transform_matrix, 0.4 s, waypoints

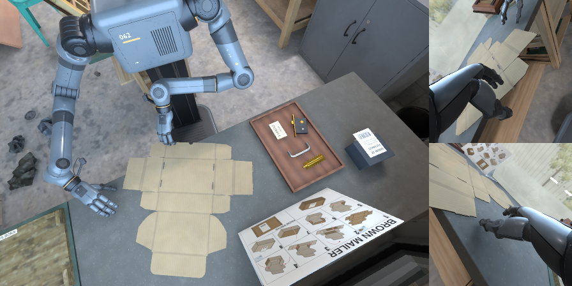R 506 -412 809, 24 16 -96, 79 55 28, 58, tips 71 51 110, 31 124 112, 6 125 121, -19 113 118. L 309 -71 846, 5 12 -99, -91 42 0, 61, tips 17 -8 124, 27 -85 125, 6 -85 125, -16 -86 121. Base. Camera 770 70 1690, -38 5 -92, 29 95 -7
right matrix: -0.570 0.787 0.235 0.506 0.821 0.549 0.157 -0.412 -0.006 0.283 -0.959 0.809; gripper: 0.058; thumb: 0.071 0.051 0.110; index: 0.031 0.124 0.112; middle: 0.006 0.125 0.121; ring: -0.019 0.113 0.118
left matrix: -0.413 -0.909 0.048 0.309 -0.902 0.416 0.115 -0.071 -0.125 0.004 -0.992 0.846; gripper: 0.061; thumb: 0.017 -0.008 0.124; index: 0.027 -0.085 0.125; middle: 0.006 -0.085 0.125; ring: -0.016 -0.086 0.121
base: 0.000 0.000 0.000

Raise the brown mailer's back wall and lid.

right matrix: -0.570 0.784 0.246 0.507 0.821 0.547 0.162 -0.407 -0.008 0.295 -0.956 0.808; gripper: 0.030; thumb: 0.060 0.102 0.075; index: 0.034 0.142 0.096; middle: 0.006 0.153 0.101; ring: -0.022 0.143 0.098
left matrix: -0.407 -0.912 0.043 0.309 -0.905 0.410 0.117 -0.069 -0.124 0.009 -0.992 0.846; middle: 0.006 -0.086 0.125; ring: -0.016 -0.085 0.121
base: 0.000 0.000 0.003
